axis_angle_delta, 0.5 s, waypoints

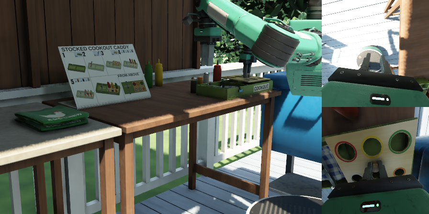R 376 -391 887, 6 -1 -100, -41 -91 -1, 19. L 403 400 1027, -1 0 -100, 71 -70 0, 30. Base. Camera 84 1649 1142, 36 -91 -21, -93 -37 0

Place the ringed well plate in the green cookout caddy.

right position: -0.4 -0.1 -1.0; rotation: 0.77 -0.52 -0.36 0.2; gripper: 1.1
left position: 0.0 0.1 -0.1
base: 0.0 0.0 0.0
